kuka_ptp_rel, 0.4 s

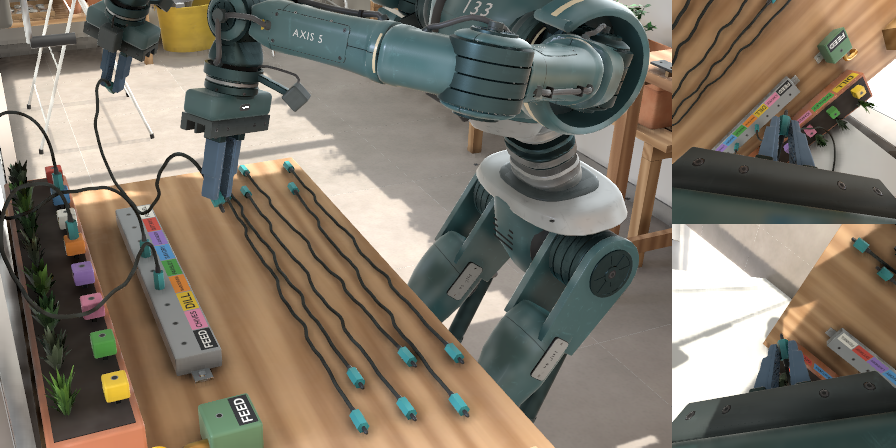R joints 107 41 -102 79 82 -90 -11, 587 -312 219, 22 -27 -94, -70 63 -35, 14. L joints 107 35 -96 90 90 -90 -1, 538 173 227, 22 8 -97, 80 55 23, 14. Torso joints 360. Base. Camera 767 1131 688, -33 -82 -46, -93 37 0

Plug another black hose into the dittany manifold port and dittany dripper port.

R: PTP_REL {A1 0.36, A2 -1.81, A3 2.34, A4 -6.25, A5 1.44, A6 6.97, A7 9.12}
R: GRIP(0.0)
L: PTP_REL {A1 -1.40, A2 -8.02, A3 2.58, A4 -3.20, A5 -2.86, A6 9.99, A7 15.05}
L: GRIP(0.0)
